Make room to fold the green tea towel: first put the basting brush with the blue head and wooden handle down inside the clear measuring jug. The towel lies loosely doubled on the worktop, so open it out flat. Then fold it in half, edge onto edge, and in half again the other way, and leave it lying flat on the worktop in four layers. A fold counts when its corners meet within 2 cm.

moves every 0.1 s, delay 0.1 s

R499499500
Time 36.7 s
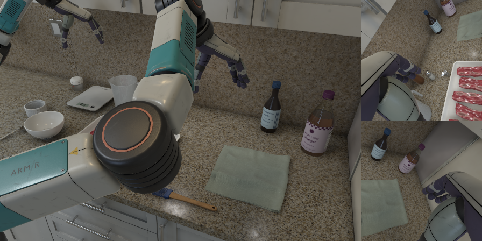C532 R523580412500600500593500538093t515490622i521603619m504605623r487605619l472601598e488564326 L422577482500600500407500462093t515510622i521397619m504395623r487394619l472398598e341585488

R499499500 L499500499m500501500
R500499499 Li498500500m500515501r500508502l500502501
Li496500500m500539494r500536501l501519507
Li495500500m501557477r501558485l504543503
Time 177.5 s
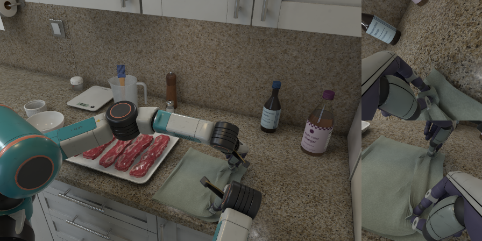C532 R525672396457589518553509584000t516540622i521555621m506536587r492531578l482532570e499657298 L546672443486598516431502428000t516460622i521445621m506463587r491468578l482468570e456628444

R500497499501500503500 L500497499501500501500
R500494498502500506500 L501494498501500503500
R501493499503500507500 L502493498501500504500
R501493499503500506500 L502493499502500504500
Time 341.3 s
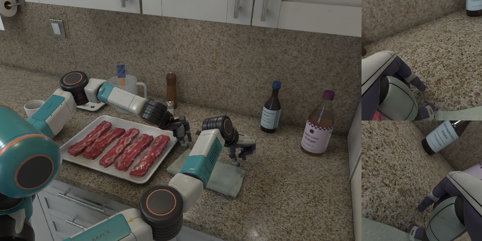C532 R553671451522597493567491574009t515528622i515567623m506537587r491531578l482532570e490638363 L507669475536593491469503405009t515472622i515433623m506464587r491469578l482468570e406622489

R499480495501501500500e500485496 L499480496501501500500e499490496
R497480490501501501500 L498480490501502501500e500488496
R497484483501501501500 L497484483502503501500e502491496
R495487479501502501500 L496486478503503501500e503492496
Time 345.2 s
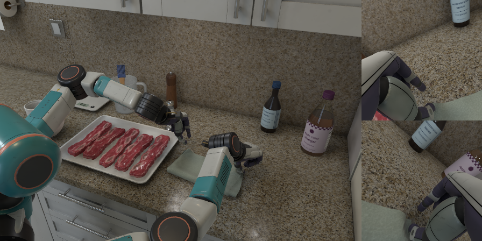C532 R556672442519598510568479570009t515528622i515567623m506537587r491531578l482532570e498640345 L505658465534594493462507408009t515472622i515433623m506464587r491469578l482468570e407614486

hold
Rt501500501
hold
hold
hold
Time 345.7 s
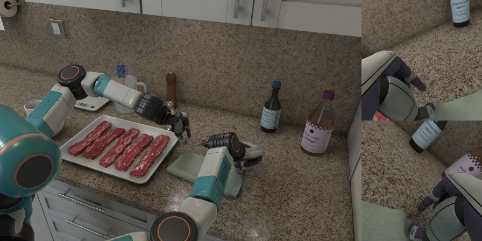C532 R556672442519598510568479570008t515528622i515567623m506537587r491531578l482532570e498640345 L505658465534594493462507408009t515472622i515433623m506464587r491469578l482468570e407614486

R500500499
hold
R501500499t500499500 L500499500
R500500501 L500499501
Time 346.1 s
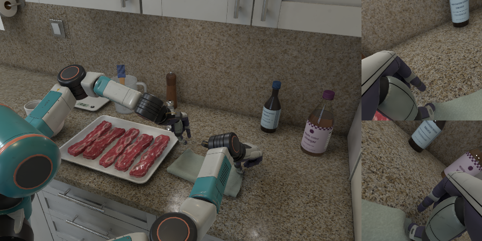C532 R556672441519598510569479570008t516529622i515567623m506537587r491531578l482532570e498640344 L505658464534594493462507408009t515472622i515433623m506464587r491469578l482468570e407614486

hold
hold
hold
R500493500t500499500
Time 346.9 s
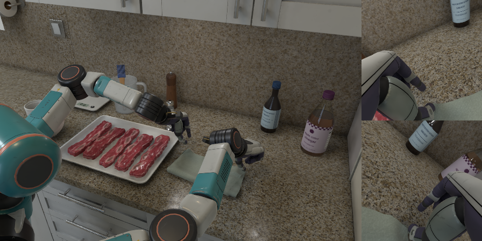C532 R557667441519598510568480570009t515527622i515567623m506537587r491531578l482532570e498637345 L506658465534594493462507408009t515472622i515433623m506464587r491469578l482468570e407614486

R508481493
R505489495
hold
hold
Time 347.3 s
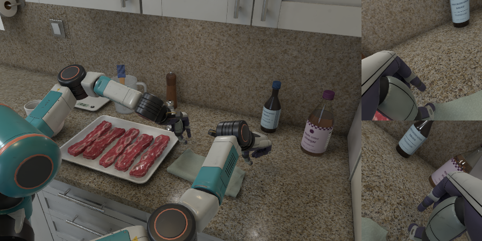C532 R560659438519598510568480570008t515528622i515567623m506537587r491531578l482532570e497634345 L506658465534594493462507408009t515472622i515433623m506464587r491469578l482468570e407614486

R500491493501501499500t500497500i500502500 L496492498500501500500t500502500i500498500
R501482484502501499500t500494500i500506500 L492483494500502500500t500505500i500495500
R501474474503502498500t500491500i500509500 L487476490500503499500t500508500i500492500
R501473467503502498500t500489500i500511500 L485474489499504499500t500510500i500490500
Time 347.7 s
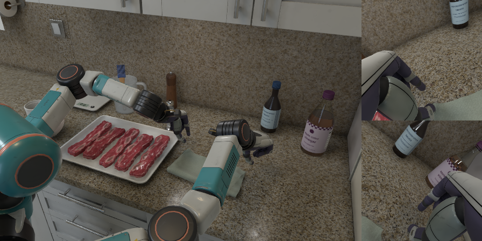C532 R561655435520597511569478569012t515526622i515569623m506537587r491531578l482532570e498632341 L504655464534594492460507408012t515474622i515431623m506464587r491469578l482468570e406613486

R499479460504502498500t500489500i500511500 L482477487499505500500t500511500i500489500
R497486453504502498500t500490500i500509500 L479480485499505500500t500510500i500490500e484492501
R496494448504502498500 L477485483499504500500t500507500
R496500447504502498500 L478490483499504500500
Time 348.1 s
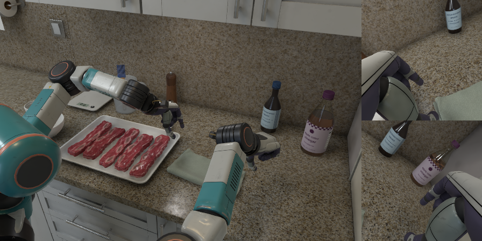C532 R561646418524596516570472565031t515513622i516583623m506537587r491531578l482532570e501630322 L496645458534593489455506411030t515486622i515418623m506464587r491469578l482468570e399611486

R496504446504502498500 L479493483499504500500
R495503445503502498500 L478492483499504500500
R495503445503502498500 L477491483499504500500
R495503447504502498500 L477492484499504500500e487496500
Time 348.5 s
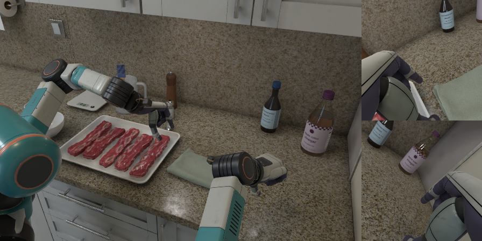C532 R559647394529594520571465561036t515510622i516585623m506537587r491531578l482532570e498635296 L486641450534593486449505414035t515490622i515415623m506464587r491469578l482468570e394610487

R495503450504502498500 L478492485499503500500
R495503455503502499500 L479493486499503500500
R496502465502502499500 L484495489
R498501476501501499500 L489496493499502500500
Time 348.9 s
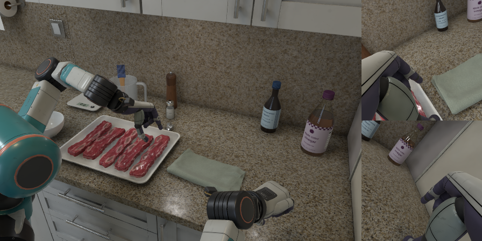C532 R557649372533591525572459556036t515510622i516585623m506537587r491531578l482532570e490639276 L477638443533593483445504417035t515490622i515415623m506464587r491469578l482468570e388609488

R499501487 L495498496
hold
L500500500
hold
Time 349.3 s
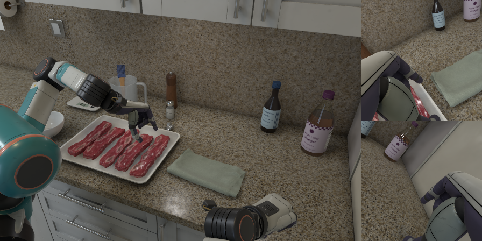C532 R557649366534591525572458555036t515510622i516585623m506537587r491531578l482532570e486640270 L474637441533592481443504418035t515490622i515415623m506464587r491469578l482468570e387609488

hold
hold
L500499500
hold
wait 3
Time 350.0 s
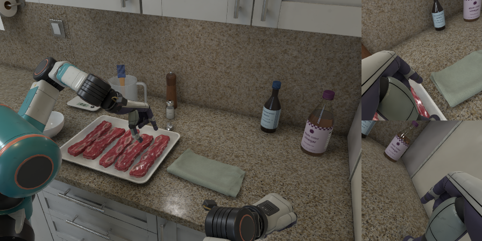C532 R557649366534591525572458555036t515510622i516585623m506537587r491531578l482532570e486640270 L474637441533593481443504418035t515490622i515415623m506464587r491469578l482468570e387609488

hold
L499499500
hold
R500500500 L500500500
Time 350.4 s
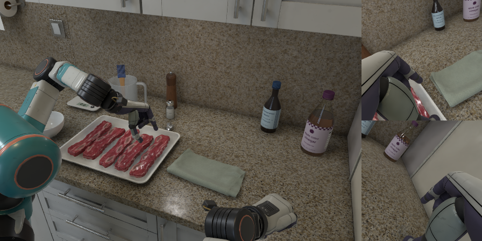C532 R557649365534591525572458555036t515510622i516585623m506537587r491531578l482532570e486640270 L474637441533593481443504418035t515490622i515415623m506464587r491469578l482468570e387609488

R500500501 L499500501
R500499501
hold
hold
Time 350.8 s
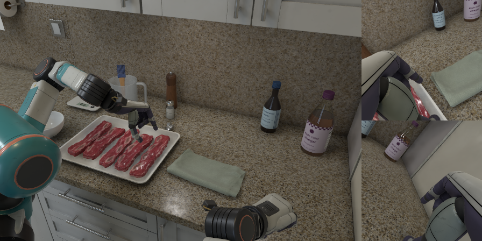C532 R557649366533591525572458556036t515510622i516585623m506537587r491531578l482532570e486640270 L474637441533593481444504418035t515490622i515415623m506464587r491469578l482468570e387609488

hold
L500499499
hold
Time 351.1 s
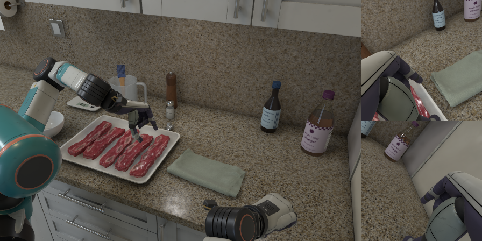C532 R557649366533591525572458556036t515510622i516585623m506537587r491531578l482532570e486640271 L474637441533593481444504418035t515490622i515415623m506464587r491469578l482468570e387609488

hold
hold
hold
hold
hold
hold
hold
hold
hold
hold
hold
hold
hold
hold
hold
hold
hold
L500500500
hold
hold
hold
hold
hold
hold
hold
hold
hold
hold
hold
hold
hold
R499499500
L500500500
L499500500
L499499500
hold
hold
hold
hold
hold
hold
R499499499
hold
hold
hold
hold
hold
hold
hold
hold
hold
R499499500 L499499500
hold
hold
hold
L500499499
R500499499
hold
R499499500
hold
hold
hold
hold
hold
hold
hold
hold
hold
L499500500
R499499499
L500500500
L500500500
L499499500
R499499500
hold
hold
hold
hold
hold
hold
hold
hold
hold
hold
hold
hold
hold
L499499499
R499499499
R501500499
L500500500
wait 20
R499500501
hold
hold
hold
hold
hold
hold
hold
hold
R499498499 L499499499
hold
hold
hold
hold
hold
hold
hold
hold
hold
hold
hold
hold
hold
hold
L499499500
hold
R500500501 L500500501
done
